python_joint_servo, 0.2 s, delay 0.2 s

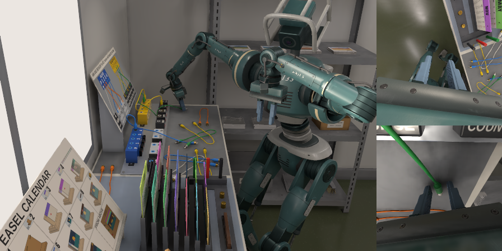R joints -11 108 -68 69 -33 53 -39, 82 -709 18, -27 10 -96, -34 -94 0, 32. L joints 114 47 -81 120 118 -104 -82, 331 165 322, 0 1 -100, 35 -94 -1, 32. Torso joints 379. Base. Camera 1190 960 807, -52 -75 -41, -83 56 2
right.servo_j([-0.184, 1.890, -1.179, 1.197, -0.570, 0.924, -0.688])
right.gripper.move(0.032)
left.servo_j([1.991, 0.823, -1.412, 2.102, 2.064, -1.818, -1.426])
left.gripper.move(0.032)
torso.move(0.379)
base.move(0.000, 0.000, 0.000)

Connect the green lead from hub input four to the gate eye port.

right.gripper.move(0.007)
